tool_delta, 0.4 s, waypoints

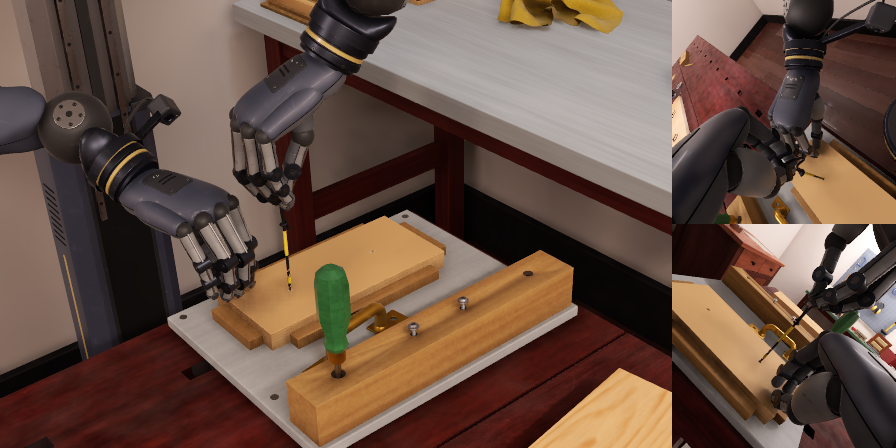R -137 581 880, 33 92 -21, 77 -39 -50, 1, tips 15 40 124, 21 56 125, 4 56 125, -12 57 121, -28 58 110. L -83 479 882, 1 100 1, 95 -1 30, 0, tips 15 -44 123, 21 -52 125, 4 -52 124, -12 -48 122, -28 -50 109. Base. Camera 617, -3 51 86, 100 6 0

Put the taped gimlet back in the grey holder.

R499496506501500500514t500486503 L499498500501500423500t502490496i499506497m500502499r500500500l500500500 B500500500
